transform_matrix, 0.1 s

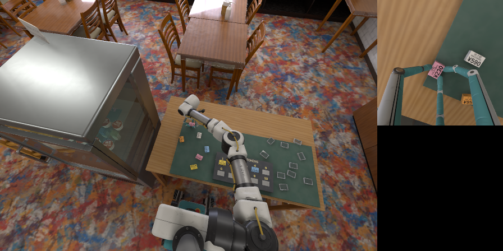R 645 131 27, 0 0 -100, -100 6 0, 29, tips 0 -31 200, 14 7 200, -14 8 200. Base. Camera 50 13 1127, 47 11 -88, 23 -97 0
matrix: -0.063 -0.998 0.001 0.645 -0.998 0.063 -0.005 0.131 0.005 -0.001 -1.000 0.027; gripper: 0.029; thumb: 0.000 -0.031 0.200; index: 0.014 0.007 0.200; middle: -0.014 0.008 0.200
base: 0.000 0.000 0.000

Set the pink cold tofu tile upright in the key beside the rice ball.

matrix: -0.064 -0.998 0.001 0.644 -0.998 0.064 -0.005 0.129 0.005 -0.001 -1.000 0.057; gripper: 0.014; thumb: 0.000 -0.022 0.198; index: 0.010 0.001 0.198; middle: -0.009 0.002 0.198
